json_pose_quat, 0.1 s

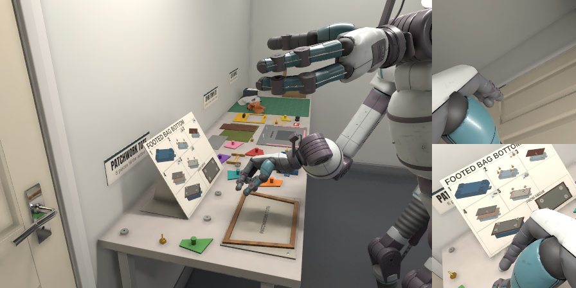R 755 -20 141, 74 31 -60, 32 -94 -9, 6, tips 21 39 153, 24 77 155, 9 54 93. L 839 366 588, 89 -45 -9, -43 -88 19, 119, tips 21 14 152, 30 -130 154, 6 -130 154. Base. Camera 1029 821 636, -20 -91 -36, -98 22 -1
{"right": {"position": [0.755, -0.020, 0.141], "rotation": [0.112, -0.886, -0.125, -0.431], "gripper": 0.006, "thumb": [0.021, 0.039, 0.153], "index": [0.024, 0.077, 0.155], "middle": [0.009, 0.054, 0.093]}, "left": {"position": [0.839, 0.366, 0.588], "rotation": [0.221, 0.731, -0.101, 0.638], "gripper": 0.119, "thumb": [0.021, 0.014, 0.152], "index": [0.030, -0.130, 0.154], "middle": [0.006, -0.130, 0.154]}, "base": [0.000, 0.000, 0.000]}

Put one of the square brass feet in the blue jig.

{"right": {"position": [0.816, -0.021, 0.128], "rotation": [0.114, -0.886, -0.126, -0.431], "thumb": [0.022, 0.039, 0.153], "index": [0.024, 0.078, 0.155]}, "left": {"thumb": [0.021, 0.013, 0.152]}}
